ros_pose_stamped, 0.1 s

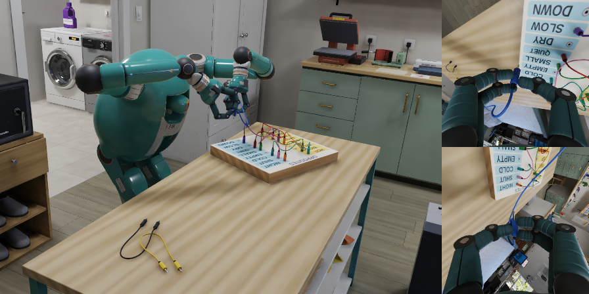R 514 -184 271, 53 54 -65, 12 71 70, 4, tips 0 -12 129, 12 9 130, -12 9 130. L 430 3 206, 15 -38 -91, 35 88 -31, 2, tips 0 12 130, 12 -10 132, -12 -4 129. Base. Camera 1202 -1525 705, -45 82 -35, 87 50 6
right_pose: {position: {x: 0.5143, y: -0.1836, z: 0.2710}, orientation: {x: 0.159, y: 0.893, z: 0.347, w: 0.237}}
right_gripper: {position: 0.0045}
right_thumb: {thumb_x: 0.0000, thumb_y: -0.0122, thumb_z: 0.1287}
right_index: {index_x: 0.0115, index_y: 0.0094, index_z: 0.1304}
right_middle: {middle_x: -0.0115, middle_y: 0.0093, middle_z: 0.1303}
left_pose: {position: {x: 0.4302, y: 0.0025, z: 0.2063}, orientation: {x: 0.160, y: 0.965, z: -0.178, w: 0.109}}
left_gripper: {position: 0.0025}
left_thumb: {thumb_x: 0.0000, thumb_y: 0.0122, thumb_z: 0.1296}
left_index: {index_x: 0.0115, index_y: -0.0104, index_z: 0.1318}
left_middle: {middle_x: -0.0115, middle_y: -0.0044, middle_z: 0.1294}
base: {forward: 0.0000, left: 0.0000, turn_left: 0.000}

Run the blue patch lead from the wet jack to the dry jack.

right_pose: {position: {x: 0.5078, y: -0.2040, z: 0.2198}, orientation: {x: 0.165, y: 0.913, z: 0.274, w: 0.255}}
right_gripper: {position: 0.0000}
right_thumb: {thumb_x: 0.0000, thumb_y: 0.0027, thumb_z: 0.1176}
right_index: {index_x: 0.0115, index_y: -0.0016, index_z: 0.1249}
right_middle: {middle_x: -0.0115, middle_y: -0.0016, middle_z: 0.1247}
left_pose: {position: {x: 0.4645, y: -0.0050, z: 0.2460}, orientation: {x: 0.161, y: 0.949, z: -0.258, w: 0.080}}
left_gripper: {position: 0.0000}
left_thumb: {thumb_x: 0.0000, thumb_y: 0.0068, thumb_z: 0.1264}
left_index: {index_x: 0.0115, index_y: -0.0019, index_z: 0.1268}
left_middle: {middle_x: -0.0115, middle_y: -0.0054, middle_z: 0.1294}
base: {forward: 0.0000, left: -0.0001, turn_left: 0.000}
